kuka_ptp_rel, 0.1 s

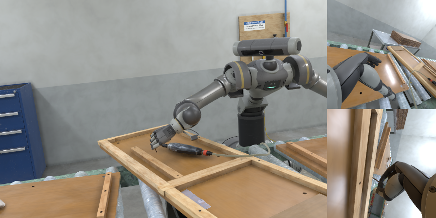R joints 74 67 -21 78 7 -93 16, 620 -703 876, -55 -56 -62, 71 -71 1, 0, tips 15 33 90, 16 44 91, 5 38 54, -8 36 48, -18 34 44. L joints 62 49 3 132 84 -74 72, 612 156 996, -7 -88 -46, -99 1 13, 81, tips 13 10 103, 18 -89 104, 3 -89 105, -11 -90 102, -24 -88 86. Torso joints 87. Camera 1829 -849 1304, -96 16 -22, 18 98 -9

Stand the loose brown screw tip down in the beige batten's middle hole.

R: PTP_REL {A1 -1.99, A2 0.93, A3 -0.77, A4 0.29, A5 -0.59, A6 0.68, A7 -0.12}
